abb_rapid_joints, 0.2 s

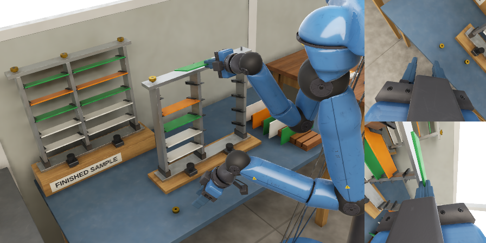R joints -37 11 138 -61 -92 -60, 510 -136 525, 84 -46 -28, 23 -16 96, 4. L joints 3 -24 129 0 -69 5, 413 232 205, 59 3 -81, 12 -99 5, 42. Torso joints 679. Base. Camera 19 1063 1074, 39 -76 -52, -90 -42 -7
T_ROB_R: MoveAbsJ [-37.0,11.3,137.6,-61.2,-91.9,-59.9], vmax, fine, tool0;
T_ROB_R: g_MoveTo 4.2;
T_ROB_L: MoveAbsJ [3.0,-24.0,129.4,0.3,-69.4,4.9], vmax, fine, tool0;
T_ROB_L: g_MoveTo 41.7;
Set_torso [679.2];
Set_base [0.0,0.0,0.0];

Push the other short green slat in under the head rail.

T_ROB_R: MoveAbsJ [-43.7,7.9,132.3,-65.4,-88.9,-50.8], vmax, fine, tool0;
T_ROB_R: g_MoveTo 0.2;
Set_base [0.1,0.0,0.0];
